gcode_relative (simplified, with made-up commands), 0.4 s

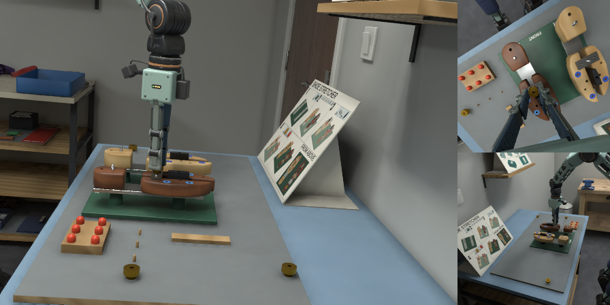R 506 -93 931, 0 0 -100, 23 97 0, 24. Base. Camera 544 -1156 1229, 10 96 -25, 99 -7 10

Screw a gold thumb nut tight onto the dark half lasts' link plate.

G91 G1 X0.0 Y0.0 Z0.0 A-0.1 B-0.1 C-8.2 S12.7
